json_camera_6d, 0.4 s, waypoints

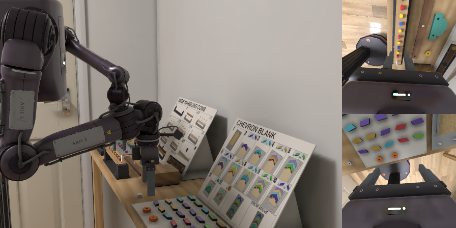R -64 201 1237, 1 99 17, 17 16 -97, 110. L -206 131 1727, 1 99 17, 95 -6 32, 29. Base. Camera 531, -1 -99 -17
{"right": {"position": [-0.064, 0.201, 1.237], "rotation": [0.986, -0.037, 0.164, 0.168, 0.163, -0.972], "gripper": 0.110}, "left": {"position": [-0.206, 0.131, 1.727], "rotation": [-0.327, -0.156, 0.932, 0.945, -0.063, 0.321], "gripper": 0.029}, "base": [0.000, 0.000, 0.000]}

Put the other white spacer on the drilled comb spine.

{"right": {"position": [-0.064, 0.201, 1.237], "rotation": [0.986, -0.038, 0.164, 0.168, 0.162, -0.972], "gripper": 0.110}, "left": {"position": [-0.155, 0.167, 1.595], "rotation": [-0.326, -0.153, 0.933, 0.945, -0.062, 0.320], "gripper": 0.029}, "base": [0.000, 0.000, 0.000]}
